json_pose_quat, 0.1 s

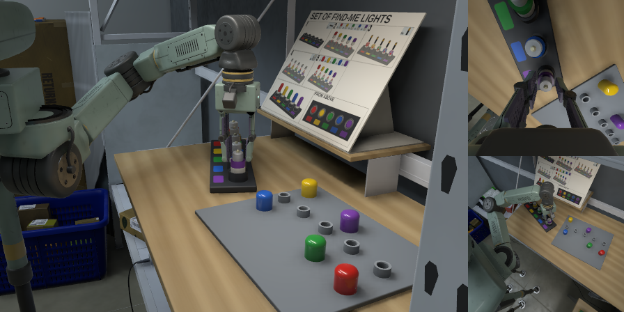R 612 35 79, 0 0 -100, 91 -43 0, 35. Base. Camera 426 -828 376, 19 92 -33, 98 -20 -1
{"arm": {"position": [0.612, 0.035, 0.079], "rotation": [0.001, 0.844, 0.536, -0.002], "gripper": 0.035}, "base": [0.000, 0.000, 0.000]}

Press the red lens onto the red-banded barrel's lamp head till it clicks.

{"arm": {"position": [0.612, 0.035, 0.081]}}
